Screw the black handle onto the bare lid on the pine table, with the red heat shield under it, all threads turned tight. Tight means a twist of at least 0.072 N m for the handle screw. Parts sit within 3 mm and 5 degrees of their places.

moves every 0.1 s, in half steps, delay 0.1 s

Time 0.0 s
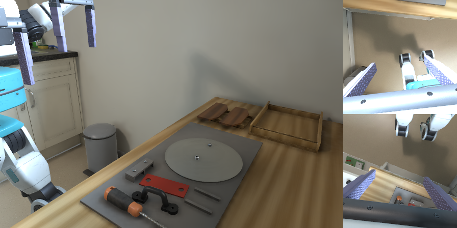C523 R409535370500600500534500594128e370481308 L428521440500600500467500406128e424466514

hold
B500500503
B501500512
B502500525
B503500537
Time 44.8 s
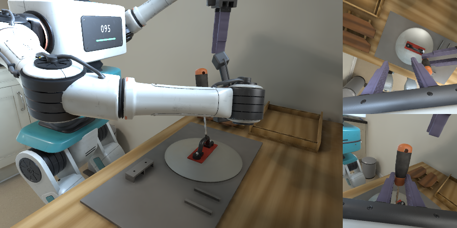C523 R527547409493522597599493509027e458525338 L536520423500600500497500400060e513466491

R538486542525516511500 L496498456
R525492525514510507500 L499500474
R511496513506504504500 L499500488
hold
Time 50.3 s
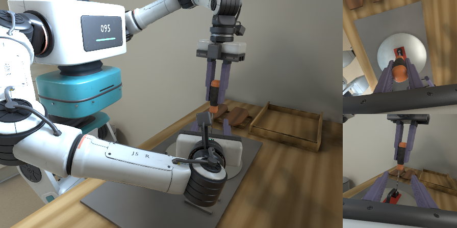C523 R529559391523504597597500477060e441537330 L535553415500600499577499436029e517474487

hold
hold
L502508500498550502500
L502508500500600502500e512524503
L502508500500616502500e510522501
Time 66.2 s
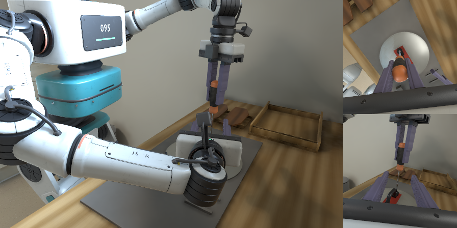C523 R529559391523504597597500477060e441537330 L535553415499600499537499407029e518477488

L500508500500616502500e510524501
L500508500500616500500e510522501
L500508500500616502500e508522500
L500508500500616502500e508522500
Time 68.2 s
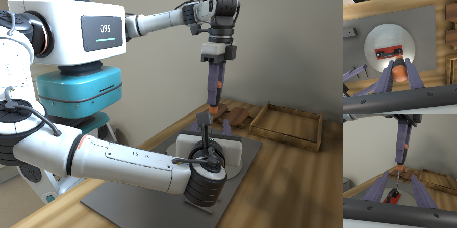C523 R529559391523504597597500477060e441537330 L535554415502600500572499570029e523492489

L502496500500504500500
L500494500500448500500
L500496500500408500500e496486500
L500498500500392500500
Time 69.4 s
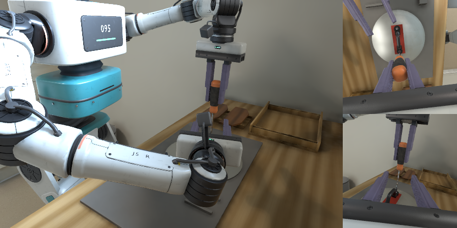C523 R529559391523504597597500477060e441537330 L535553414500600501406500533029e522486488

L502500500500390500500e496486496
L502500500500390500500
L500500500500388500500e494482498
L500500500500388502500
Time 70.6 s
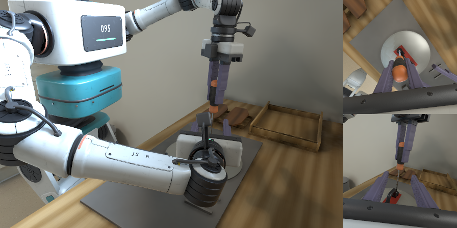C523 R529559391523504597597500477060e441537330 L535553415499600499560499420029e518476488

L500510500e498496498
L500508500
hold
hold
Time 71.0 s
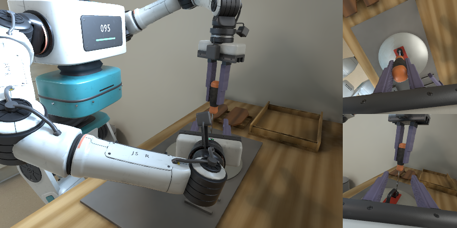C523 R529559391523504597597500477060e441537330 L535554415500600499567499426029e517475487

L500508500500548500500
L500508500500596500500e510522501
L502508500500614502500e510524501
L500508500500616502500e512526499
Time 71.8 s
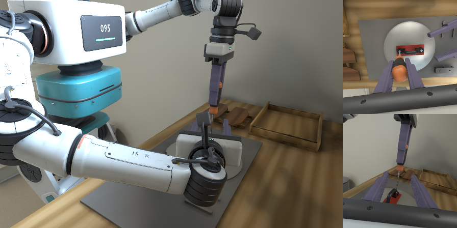C523 R529559391523504597597500477060e441537330 L535554414499600501435500424029e520482487

L500508500500616500500e506518500
L500508500500616500500e506518500
L500508500500616500500e506518502
L500508502500616500500e506518504
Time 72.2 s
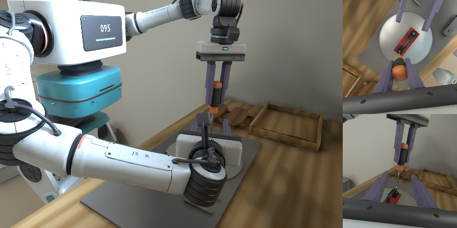C523 R529559391523504597597500477060e441537330 L535554414500600502400500500029e521485487

L500508502500616500500e506516504
L500508502500616500500e506516504
L500508502500616500500e506518504
L502508502500616500500e506518504
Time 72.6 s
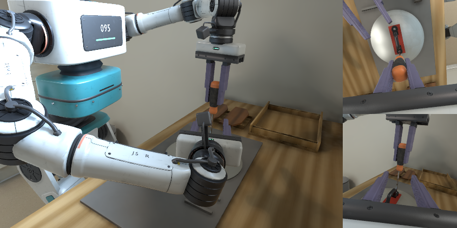C523 R529559391523504597597500477060e441537330 L535554415501600501435500576029e522488488

L502508502500616500500e506516504
L502508502500616500500e504512506
L502508500500616500500e504514504
L502508500500616500500e504514506
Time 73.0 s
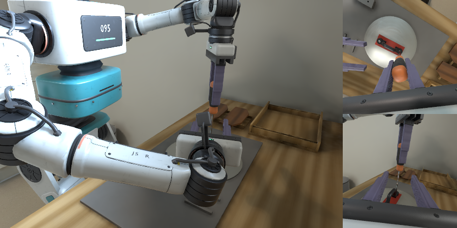C523 R529559391523504597597500477060e441537330 L535554415502600501517499599029e523490489

L502508502500616500500e504514508
L502506502500608500500e504514508
L502502500500560500500
L502496500500504500500
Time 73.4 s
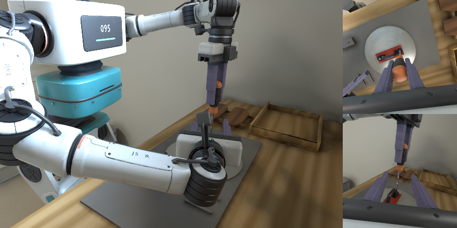C523 R529559391523504597597500477060e441537330 L535554415502600500576499565029e523492489

L500494500500448500500
L500496500500408500500e496486500
L500498500500392500500
L500498500500388500500
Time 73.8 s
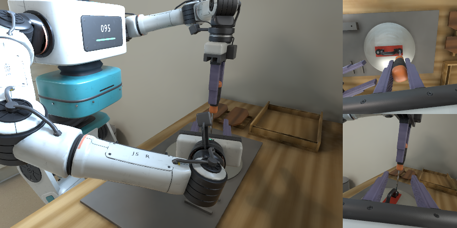C523 R529559391523504597597500477060e441537330 L535553415501600500527499596029e523490489

L500500500500388500500e496488496
L500500500500388500500
L500498498500388500500
L500500498500388500500e496486494
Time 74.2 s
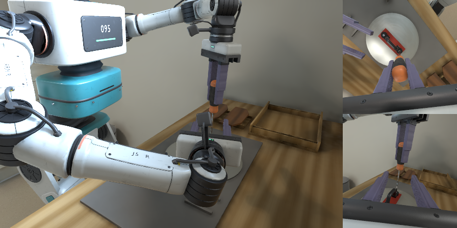C523 R529559391523504597597500477060e441537329 L535553415501600501444499583029e522488488

L500500500500388500500
L500498500500390500500
L500500500500390500500e496488496
L502500500500388500500
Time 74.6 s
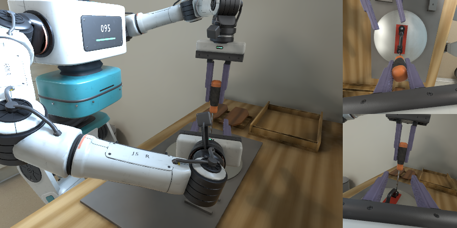C523 R530559391523504597597500477060e441537330 L535553414500600501401500513029e521485487

L500498500500388500500e494482498
L500500500500388502500
L500500500500388500500
L500500502500388500500e494482502
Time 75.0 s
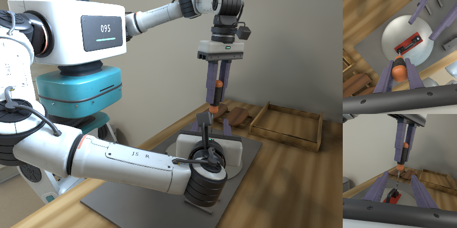C523 R529559391523504597597500477060e441537330 L535553414499600501425499433029e520483487

L500500500500388500500
L500498500500388500500
L500500500500388500500e492480500
L500500502500388500500
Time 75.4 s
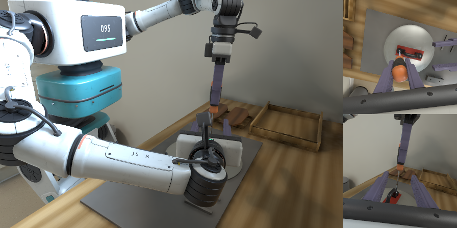C523 R530559391523504597597500477060e441537330 L535553415499600500502500400029e519478488

L500498500500390500500e490478501
L500500500500396500500
L500506500500436500500
L500510500498478500500
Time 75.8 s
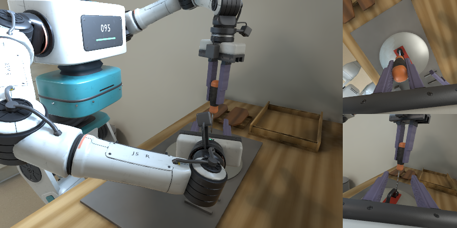C523 R529559391523504597597500477060e441537330 L535554415499600499566500425029e517475487

L500508500
hold
hold
L500508500500548500500e504510500
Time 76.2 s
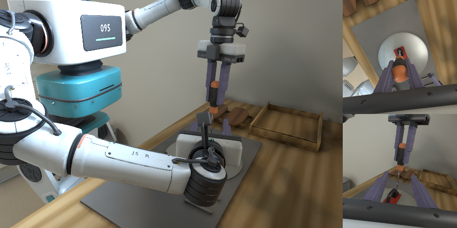C523 R529559391523504597597500477060e442537330 L535554415500600499567499426029e517475488

L500508500500596500500e508518502
L500508500500612502500e510524501
L502508500500612502500e510524501
L500508500500612500500e510524501
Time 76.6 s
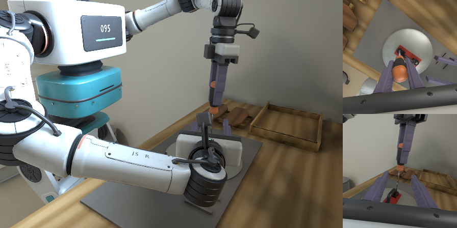C523 R529559391523504597597500477060e441537330 L535554415499600500497499400029e519479488

L500508500500614500500e510522499
L500508500500614500500e508520500
L500508500500614502500e506518500
L500508500500614502500
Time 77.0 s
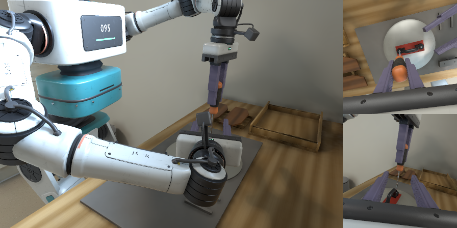C523 R529559391523504597597500477060e441537330 L535554414499600501423499436029e520482487

L498508500500610500500
L498508500500592500500
L500508500500574500500e504512500
L500508500500566502500e502506500
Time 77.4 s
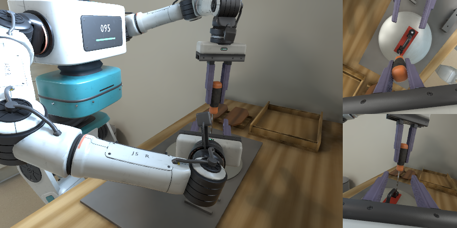C523 R529559391523504597597500477060e441537330 L535554414500600501400500499029e521485487

L500508500500564500500
L500508500500564500500
L500508502500564500500
L500508502500564500500
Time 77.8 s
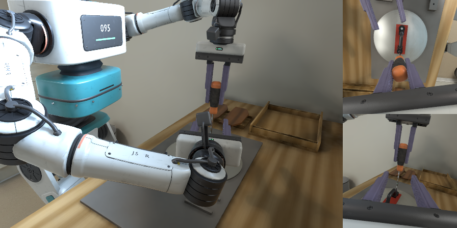C523 R529559391523504597597500477060e442537330 L535554414500600502410500544029e522487487

L500508502500564500500e502506502
L500508500500564500500e502506500
L500508500500562500500e502506502
L502508500500548500500
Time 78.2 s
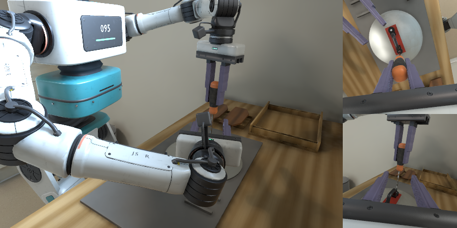C523 R529559391523504597597500477060e441537330 L535554414501600501438500579029e522488488

L502508502500534500500
L500500500500498500500
hold
hold
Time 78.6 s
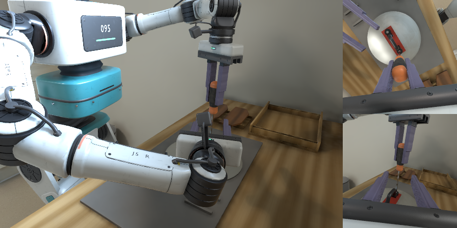C523 R530559391523504597597500477060e441537329 L535554414501600501443500582029e522488488

hold
hold
R485500487500506500500 L502500500500506502500
R470500470500512500500 L502498500500510502500
R455500454500516500500 L500488500
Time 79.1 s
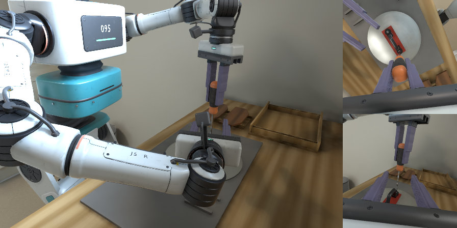C523 R527559389526505596597500474060e435537326 L535554414500600501445499584029e522488488

R445500447500518500500 L500478500500494500500
R443500445500518500500 L502468500500456500500e492476498
R451500451500518500500 L500464498500416500500e490470497
R464500464502512500500 L500460498500400500500e490472495
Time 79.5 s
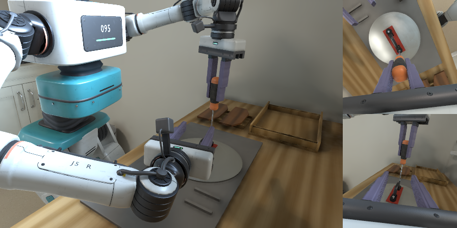C523 R516559377539505592592500461060e415533319 L535548414500600501428499570029e521484487

R477500477502508500500 L498460496500398500500e488472493
R489502489 L491466486500398500500e485472485
L485474475500398500500e483474477
R500500500 L480486467500400500500e482478469
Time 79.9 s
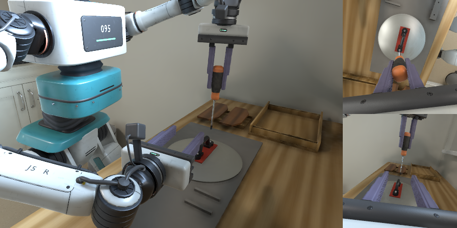C523 R511559373545504589589500455060e410532318 L534541412499600501400499499029e518478484

L478496465500400500500
L476500463500402500500
L476500463500402500500
L478500463500400500500e478484469
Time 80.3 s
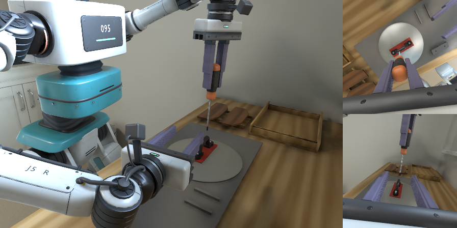C523 R511559373544504590590500456060e410532318 L529539404499600500428499430029e514476477

L478502465500400500500e476482469
L478506467498402500500e480488473
L480516471498402500500e485494477
L489528481500402500500e489496485
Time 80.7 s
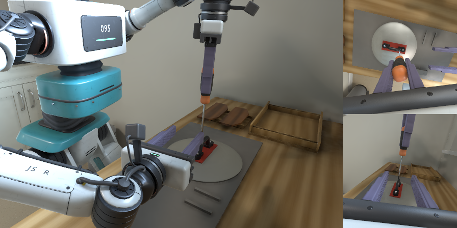C523 R511559373544504590590500456060e410532318 L524541397499600499496499400029e509473470

L496536492500400500500e494496492
L498536498500400500500e494494498
L498530500500408500500e494494498
L500520500500444500500
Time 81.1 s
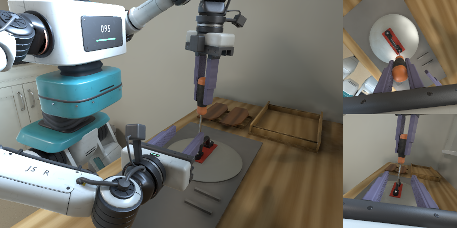C523 R511559373544504590590500456060e411532318 L523548395500600499566500424029e508472469

L500514500500482500500
hold
L500502502
hold
